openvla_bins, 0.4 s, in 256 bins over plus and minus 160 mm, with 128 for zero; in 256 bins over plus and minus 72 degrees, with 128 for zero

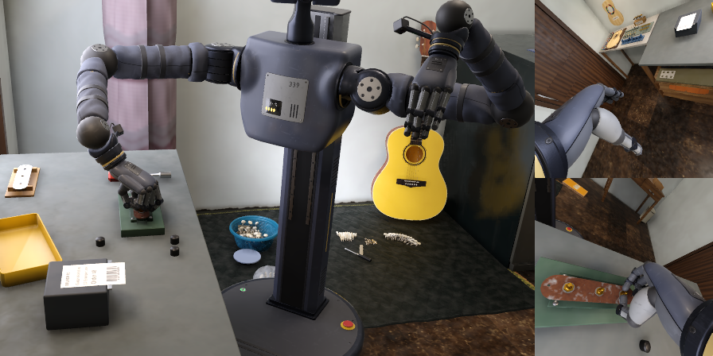R -297 82 1523, -6 91 40, 99 12 -11, 2, tips 17 34 106, 19 57 108, 6 45 63, -10 42 56, -22 41 51. L 301 -109 1280, -6 91 40, 45 -33 83, 96, tips 15 12 123, 21 -106 124, 4 -106 125, -13 -107 122, -28 -104 102. Camera 740, 6 -91 -40

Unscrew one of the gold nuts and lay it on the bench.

129 127 129 134 51 94 0 128 128 128 128 128 128 128 128 128 128 128 128 128 128 128 128 128 128 128 128 128 255 128 128 128 128 128 128 128 128 128 128 128 128 128 128 128
